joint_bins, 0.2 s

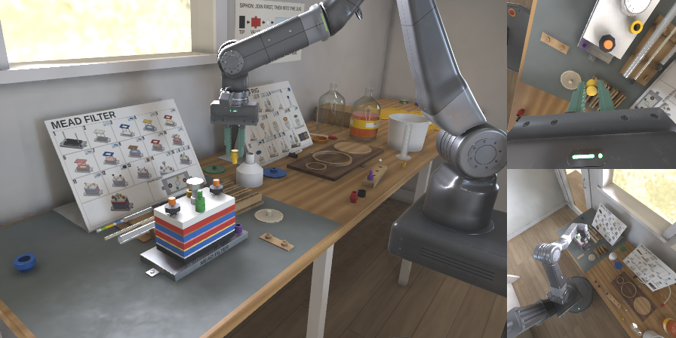R joints -38 39 75 0 66 95, 526 280 213, 0 -1 -100, 84 55 0, 19. Torso joints 445. Base. Camera -84 972 522, 58 -73 -36, -78 -63 3

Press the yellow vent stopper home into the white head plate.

117 145 98 127 142 126 19 128 128 128 128
